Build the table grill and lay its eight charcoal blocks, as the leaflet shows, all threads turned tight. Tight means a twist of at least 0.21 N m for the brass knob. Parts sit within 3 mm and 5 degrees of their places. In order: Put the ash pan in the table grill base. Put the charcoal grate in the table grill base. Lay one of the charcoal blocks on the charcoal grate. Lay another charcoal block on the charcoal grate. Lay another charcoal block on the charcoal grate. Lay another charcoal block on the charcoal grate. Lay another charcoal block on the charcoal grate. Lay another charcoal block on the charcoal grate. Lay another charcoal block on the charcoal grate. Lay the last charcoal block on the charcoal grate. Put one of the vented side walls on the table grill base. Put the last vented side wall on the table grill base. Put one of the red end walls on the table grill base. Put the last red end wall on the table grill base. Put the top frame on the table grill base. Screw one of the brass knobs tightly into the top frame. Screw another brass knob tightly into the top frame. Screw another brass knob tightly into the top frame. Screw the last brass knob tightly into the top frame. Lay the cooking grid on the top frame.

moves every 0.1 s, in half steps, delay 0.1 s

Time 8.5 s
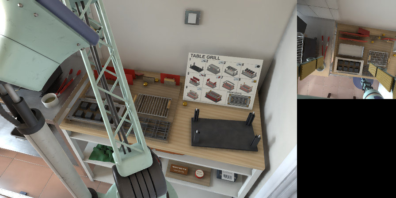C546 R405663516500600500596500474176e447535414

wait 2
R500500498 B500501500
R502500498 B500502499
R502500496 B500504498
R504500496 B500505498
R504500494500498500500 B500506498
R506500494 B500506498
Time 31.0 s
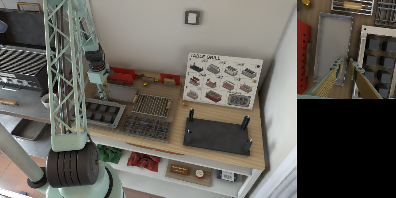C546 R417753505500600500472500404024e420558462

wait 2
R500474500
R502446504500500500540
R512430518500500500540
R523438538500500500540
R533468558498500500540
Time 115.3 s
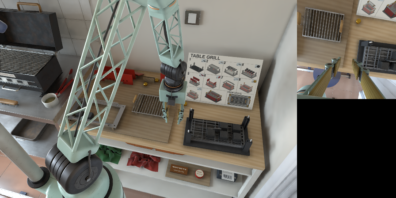C546 R517730436502600500597498476049e493534409

R380498534500500506500
R380500532
R382502534
R380502534
R382500534500506504500
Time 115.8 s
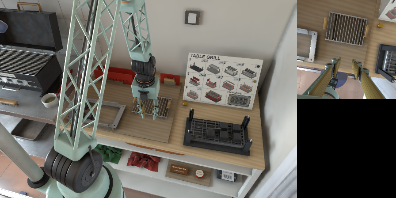C546 R485730446502600500597498478049e472531419

R386502532
R388502532
R390504532
R388506532
R388508532502506506500
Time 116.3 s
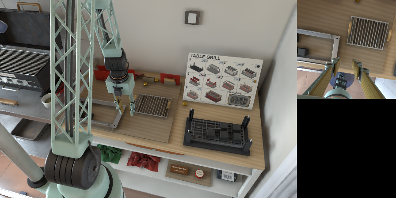C546 R454731454502600499597498477049e449531428

R386508534
R386508534
R381510536
R379512536
R384514534500504504500
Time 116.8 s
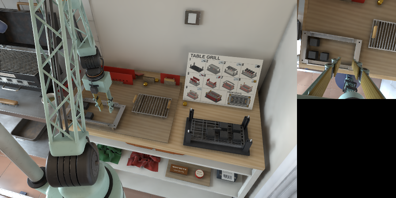C546 R423733463502600500597498476049e426534434

R390516532
R404520529502504506500
R422524523502502506500
R450528515
R474532508
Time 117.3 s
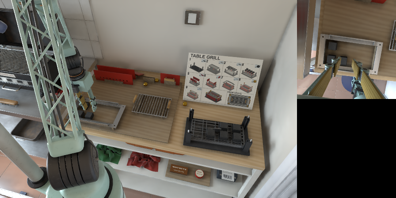C546 R399738470502600500596498473049e405539439

R492528502
R498522502
R500512500
hold
hold
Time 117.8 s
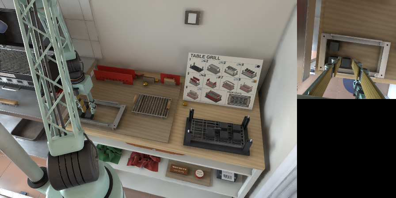C546 R397744471500600500596500473049e403544444

R496510488
R494520480
R494524482
R498522494
R500518498
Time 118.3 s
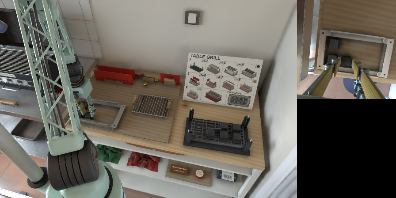C546 R396747468500600500596500473049e401546447

R500514500
hold
R500502500
hold
R500500500500502500484
hold
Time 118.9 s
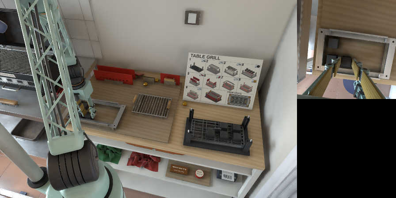C546 R396750467500600500596500473049e401549449

R500500500500500500500
R500500500
hold
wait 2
R500500500500500500490
hold
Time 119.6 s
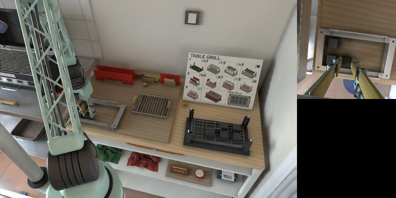C546 R396750467500600500596500473039e401549449

hold
hold
hold
R500474500
R504450500
R522434494
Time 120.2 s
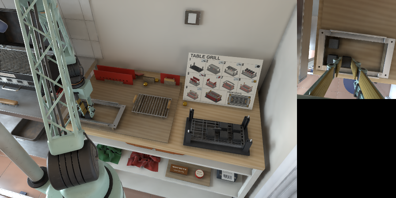C546 R396746468500600500596500473039e401547448

R546436493
R578440485
R604448481
R620462480
R622470478
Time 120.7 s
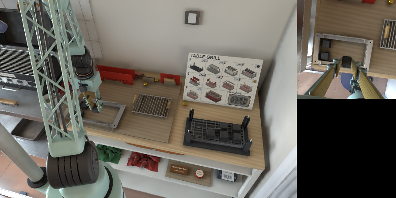C546 R414731464498600501596502473039e416533433

R624476478498498496500
R624482476
R624484476
R620488476
R620490476498494492500
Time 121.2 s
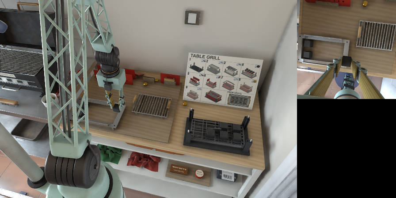C546 R447725459497600501596504472039e441528424

R620492478
R622492478
R626492476
R628494476
R628496476498498494500
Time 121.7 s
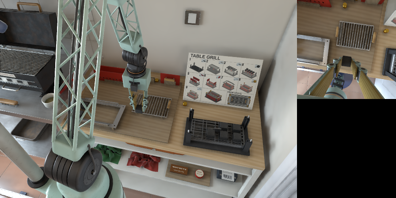C546 R479722453497600501597503475039e462527416

R628500476
R628500476
R628502476
R628502476
R628504476
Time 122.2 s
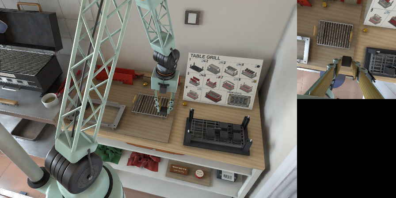C546 R512722447497600501597503476039e482529409

R628506476
R628508476498498494500
R628510478
R626512478
R626516478
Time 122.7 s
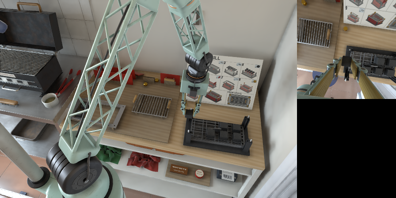C546 R545723441497600501597503477039e501535403

R614518480
R598520481498500494500
R574524485
R552526491
R528524494
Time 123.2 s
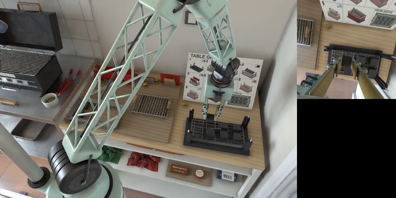C546 R571728436498600500597502477039e517544400

R510518500
R500512500
hold
hold
hold
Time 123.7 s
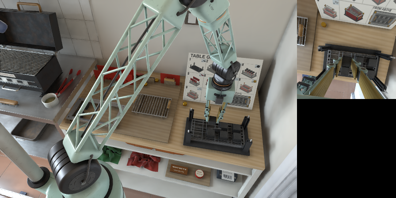C546 R573731436500600500597500477039e520547401

R502520500
R502538500500498500500
R502544502
R500532500
R498522500
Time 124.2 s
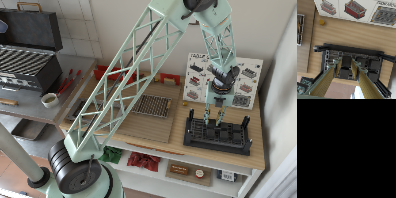C546 R573738436499600500597501478039e524551404

R500516500
R500506500
R500502500
hold
hold
R500500500500500500510
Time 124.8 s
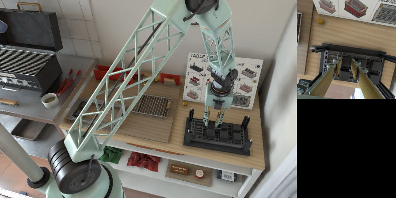C546 R573741436500600500597500478039e526553405

hold
hold
hold
hold
hold
R500476500
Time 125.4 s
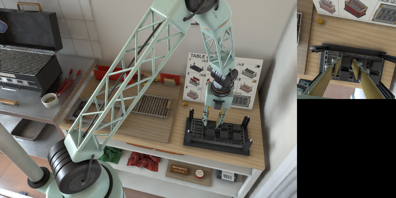C546 R573741436500600500597500478049e526553405

R500452500
R498442500
R492454502
R468464510
R438470519
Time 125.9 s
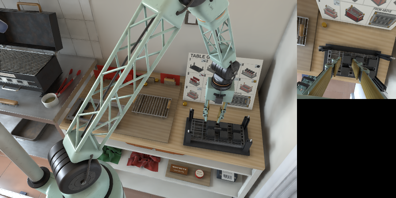C546 R572730437500600501597500478049e520546401

R410478529
R390482534
R379484536500502502500
R377486536
R377490536
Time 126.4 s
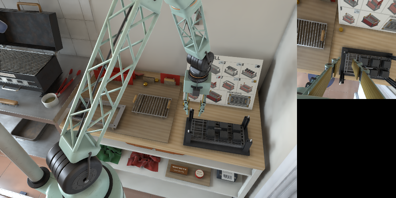C546 R545724445502600500597498477049e503537405

R377494538500500504500
R377496536
R377496538
R375496538
R375500536500502506500
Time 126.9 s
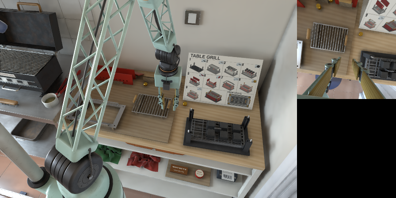C546 R512723454503600500597497476049e483532413

R375502536
R375500538
R377500538502500506500
R375504536
R375506536
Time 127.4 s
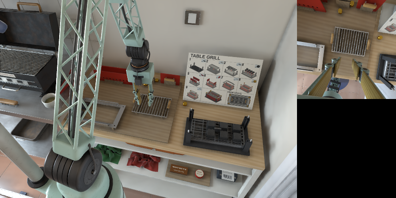C546 R479723464503600499597497475049e462529421

R375506538
R375506538502502506500
R375506538
R375508540
R375510540
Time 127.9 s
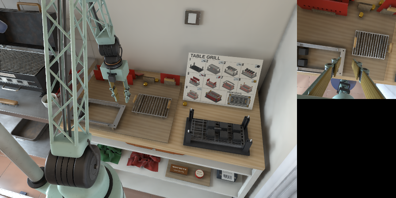C546 R447724473503600500597497474049e441530428

R375514538
R375516536
R375518538
R375520538
R377526538502502506500
